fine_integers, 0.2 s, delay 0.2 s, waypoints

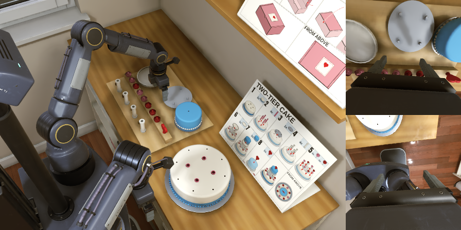R 200 -199 333, 0 0 -100, 0 -100 0, 110. L 526 348 86, 1 -1 -100, -4 -100 1, 92. Base. Camera 95 -614 1238, 28 55 -78, 88 -47 -1
20025,-19944,33261,-31409,-5,-13,11000,52556,34765,8630,31323,-627,116,9213,0,0,0

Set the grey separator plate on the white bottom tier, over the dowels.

20041,-19977,33253,-31419,2,14,11000,53604,34225,8948,31323,-627,115,9213,23,-29,4
